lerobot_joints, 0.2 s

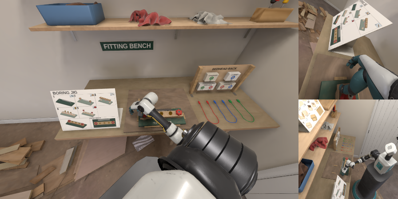R joints 0 24 116 33 -77 -11, 434 -282 81, 1 0 -100, 92 39 0, 63, tips 18 9 124, 24 87 125, 6 87 125, -10 40 66, -22 40 59. Torso joints 446. Base. Head -42 46. Camera 50 -57 699, 51 -47 -72, -68 -74 0
{"j1.pos": 0.4, "j2.pos": 24.1, "j3.pos": 115.7, "j4.pos": 33.3, "j5.pos": -77.1, "j6.pos": -11.0, "grip.pos": 66, "thumb_x.pos": 17.8, "thumb_y.pos": 9.0, "thumb_z.pos": 124.3, "index_x.pos": 23.9, "index_y.pos": 86.9, "index_z.pos": 125.4, "middle_x.pos": 6.2, "middle_y.pos": 87.1, "middle_z.pos": 125.2, "ring_x.pos": -10.1, "ring_y.pos": 40.3, "ring_z.pos": 66.0, "little_x.pos": -21.8, "little_y.pos": 39.5, "little_z.pos": 59.3, "t1.pos": 445.6, "forward.pos": 0.0, "left.pos": 0.0, "turn_left.pos": 0.0, "pan.pos": -42.5, "tilt.pos": 46.3}

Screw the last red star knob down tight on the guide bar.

{"j1.pos": -3.7, "j2.pos": 28.8, "j3.pos": 119.4, "j4.pos": 35.8, "j5.pos": -75.0, "j6.pos": -7.9, "grip.pos": 66, "thumb_x.pos": 15.3, "thumb_y.pos": 7.8, "thumb_z.pos": 124.3, "index_x.pos": 23.9, "index_y.pos": 87.0, "index_z.pos": 125.4, "middle_x.pos": 6.2, "middle_y.pos": 87.1, "middle_z.pos": 125.2, "ring_x.pos": -10.2, "ring_y.pos": 40.4, "ring_z.pos": 66.1, "little_x.pos": -21.7, "little_y.pos": 39.5, "little_z.pos": 59.4, "t1.pos": 445.6, "forward.pos": -0.1, "left.pos": 0.0, "turn_left.pos": 0.0, "pan.pos": -42.4, "tilt.pos": 46.3}
